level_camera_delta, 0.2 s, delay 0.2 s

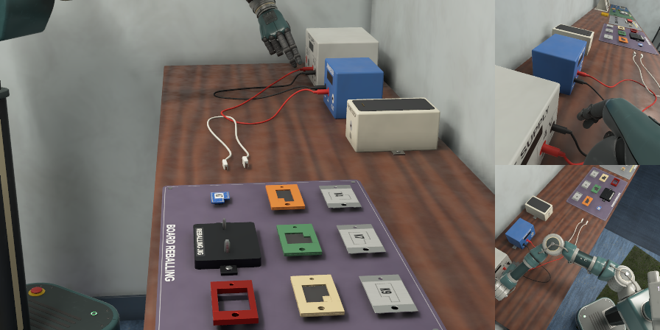R 124 462 2027, 45 89 -2, 2 -4 -100, 96, tips 16 -10 124, 21 104 125, 6 98 126, -10 41 66, -22 39 60. Base. Camera 536, 0 35 94, 100 0 0

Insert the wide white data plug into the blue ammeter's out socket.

R497496490501502501491t499506500i502490500m500495500r500500500l500500500 B500500500
